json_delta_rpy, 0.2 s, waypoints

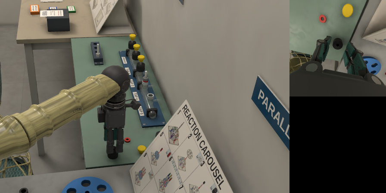R 633 -364 61, 0 0 -100, 14 -99 0, 48. Camera 616 -1268 881, 9 81 -58, 100 -7 7

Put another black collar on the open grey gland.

{"arm": {"position": {"x": -0.3, "y": -0.6, "z": -10.4}, "rotation": {"roll": -0.1, "pitch": 0.0, "yaw": 0.0}}}
